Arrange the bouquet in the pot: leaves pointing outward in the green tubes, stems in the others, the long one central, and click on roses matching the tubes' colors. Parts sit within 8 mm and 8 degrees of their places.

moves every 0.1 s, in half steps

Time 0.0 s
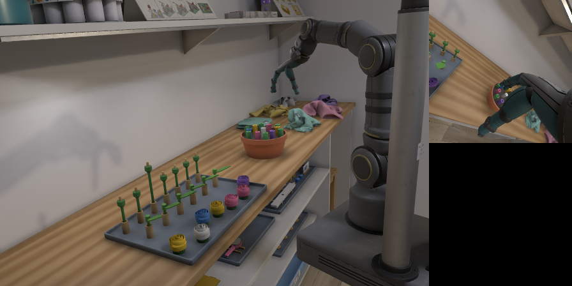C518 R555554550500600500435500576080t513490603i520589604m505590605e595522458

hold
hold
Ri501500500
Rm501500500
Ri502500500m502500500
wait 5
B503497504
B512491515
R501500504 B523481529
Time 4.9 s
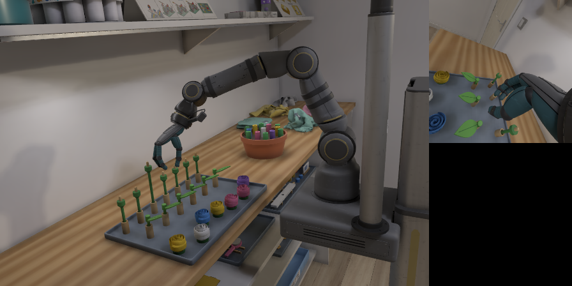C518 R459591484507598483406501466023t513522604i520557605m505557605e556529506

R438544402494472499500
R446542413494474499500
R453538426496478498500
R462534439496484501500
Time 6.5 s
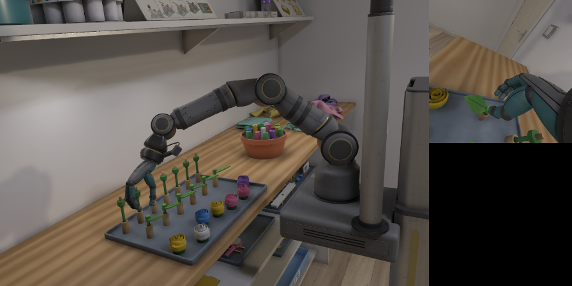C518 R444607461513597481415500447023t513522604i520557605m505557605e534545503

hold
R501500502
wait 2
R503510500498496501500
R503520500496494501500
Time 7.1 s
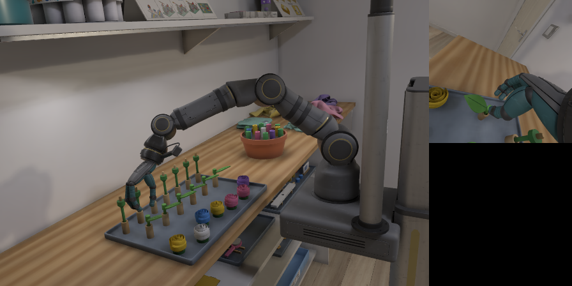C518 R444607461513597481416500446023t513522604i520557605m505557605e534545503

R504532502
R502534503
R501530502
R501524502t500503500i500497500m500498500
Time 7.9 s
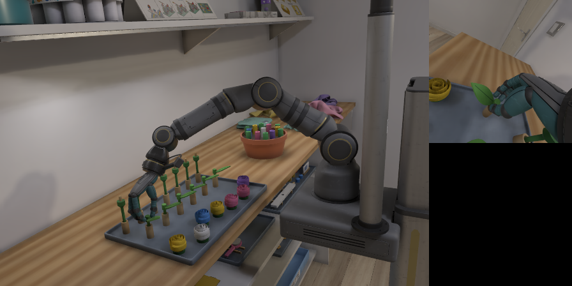C518 R445615461513597479417499445013t513526604i520552605m505553605e532548505

Rt500504500i500495500m500495500
Rt500499500i500499500m500495500
Rt500502500i500498500m500499500
Rt500507498i499497499m500499499
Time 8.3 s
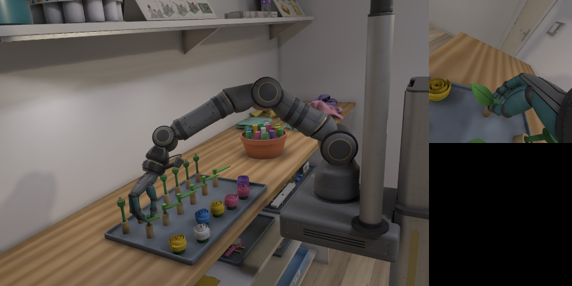C518 R445615461513597479417499445010t513526605i520549606m505549606e532548505

Rt501510497i499496498m500499498
R501496502m500498498
R501480502t501508498i500496499m500496499
R500458500
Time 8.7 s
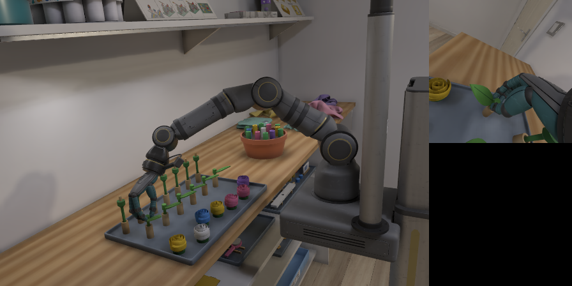C518 R445615461513597479417499445008t513528604i520548605m505550605e532548505

R501438502t500505499i500497500m500497499
R502428503
R509432520500504500500
R519442538500512500500t501506498
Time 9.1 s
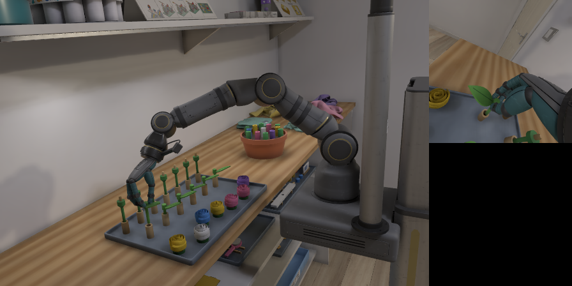C518 R445604461513597479416499445008t513528605i520548606m506549605e535544504

R532456563500526500500
R539466580500536500500
R544474591500544500500
R547480594500548500500
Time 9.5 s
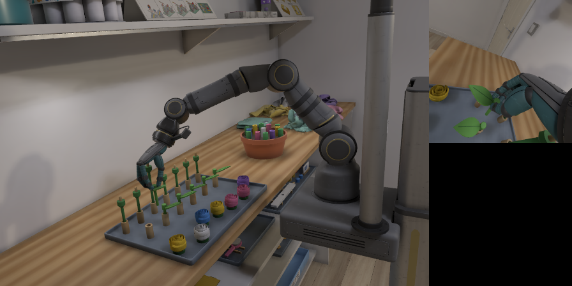C518 R451597473508597477408499461008t513528604i520548606m506549605e546535506

R548484596500548500500
R548484596500548500500
R549484598500548500500
R548484596500548500500
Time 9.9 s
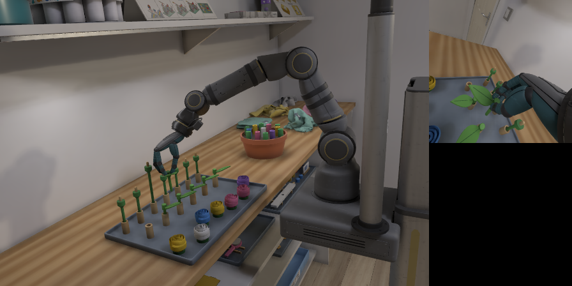C518 R459595489501597476401498490008t513528604i520548606m506549605e559527505

R548486596500548500500
R548486596499548498500
R548486596499548498500i499497499
R546486597499548498500
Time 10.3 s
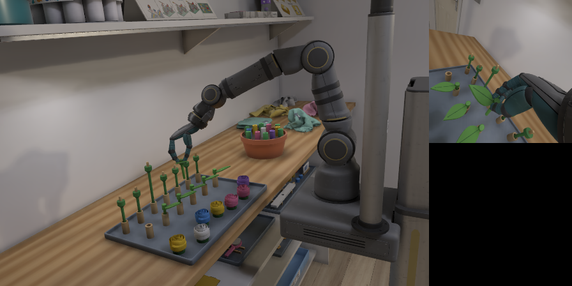C518 R467592506494597475402499519008t513528604i520548606m506549605e570524503

R545486595502548499500
R547486594502548499500
R547484594502548499500
R548484596500548500500
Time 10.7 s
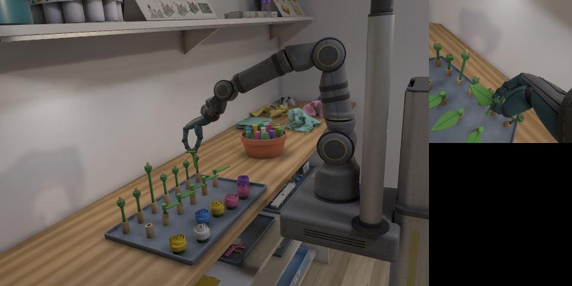C518 R475590522488597478411499546008t513528604i520548606m506549605e577523500

R547486594500548500500m500497499
R548486596500548500500
R547486594500548500500
R545486595500548500500
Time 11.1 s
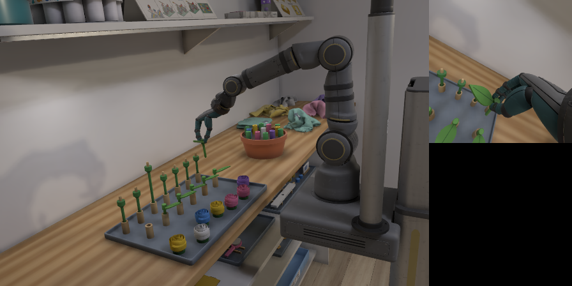C518 R483587538481597483428499569008t513528604i520548606m506549605e581522499

R545486595500548500500t501506499
R545486595502548499500
R547486594502548499500
R547486594502548499500
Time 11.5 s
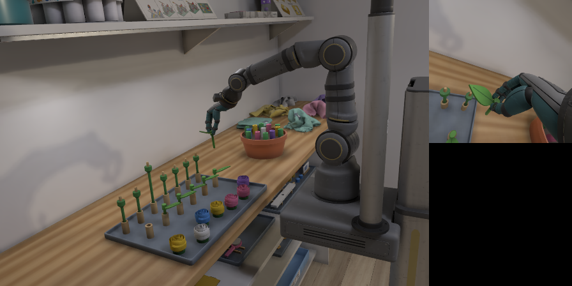C518 R491585554477597489451499587008t513528605i520548606m506549605e582522498

R547486594500548500500
R547486594500548500500
R546486593500548500500
R544486594500548500500
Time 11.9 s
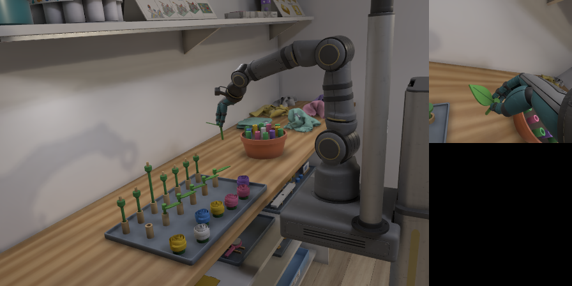C518 R499582571475597495477499597008t513528605i520548606m506549605e580523501

R544486594500548500500
R545486595503548500500
R547486594503548500500
R546486593502548499500
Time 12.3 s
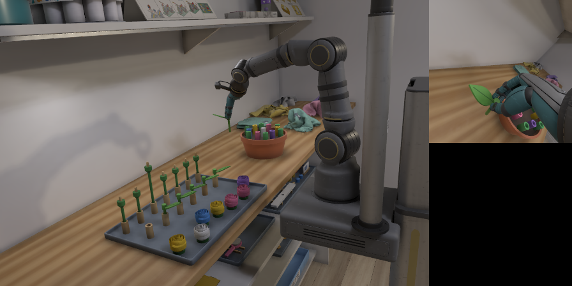C518 R507580587474597503506499600008t513528605i520548606m506549605e576523506

R544486594500548500500
R544486594500548500500
R544488594500548500500
R546490593502548499500
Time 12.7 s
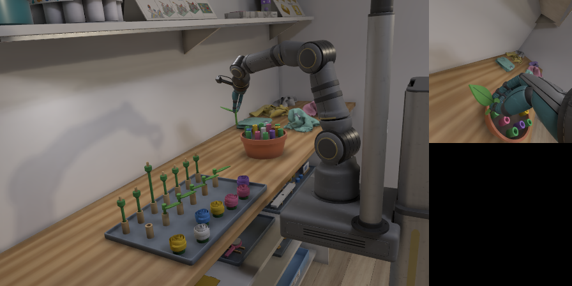C518 R514578601476597509531499595008t513528605i520548606m506549605e571525514

R543492589503546500500
R541496586503544500500
R534502576501538502500
R530510567500534500500
